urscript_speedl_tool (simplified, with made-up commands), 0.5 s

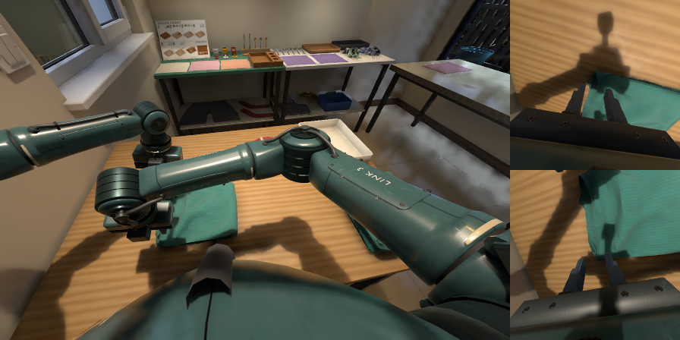R -249 424 205, -22 96 17, 96 19 18, 35. L -273 424 356, -17 98 -10, 97 19 15, 35. Base. Head -10 46. Camera 1311, 0 72 69, 100 0 0

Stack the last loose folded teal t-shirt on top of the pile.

right: speedl(in_tool([0.002, 0.022, -0.015, -0.03, 0.01, -0.01]), a=5)
right: rq_move(173)
left: speedl(in_tool([-0.002, 0.021, -0.016, -0.03, 0.00, 0.00]), a=5)
left: rq_move(167)
set_base([0.000, 0.000, 0.000])
set_head([0.00, 0.00])
